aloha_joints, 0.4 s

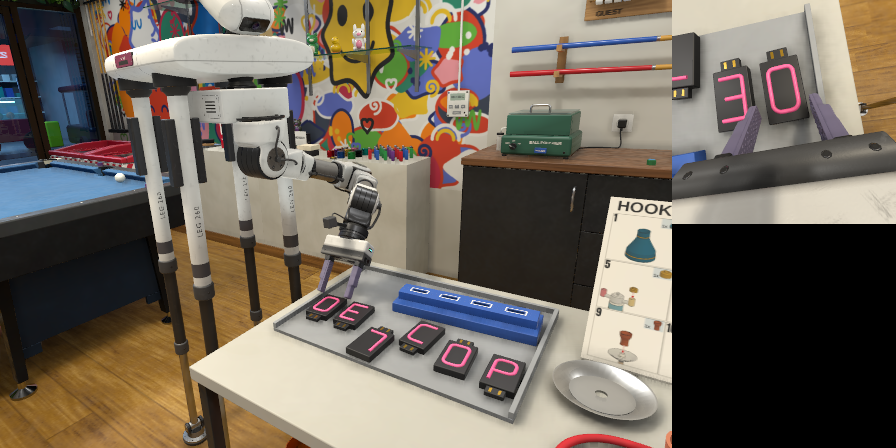R joints -96 74 105 142 92 61 32, 539 -32 43, 16 -60 -78, -97 -26 0, 61. Torso joints 593. Base. Camera 1197 -616 477, -71 64 -30, 68 73 -4
[-1.684, 1.283, 1.828, 2.486, 1.605, 1.060, 0.560, 0.55, 0.593, 0.000, 0.000, 0.000]

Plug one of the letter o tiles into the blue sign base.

[-1.693, 1.259, 1.878, 2.468, 1.647, 1.049, 0.582, 0.55, 0.594, 0.000, 0.000, 0.000]
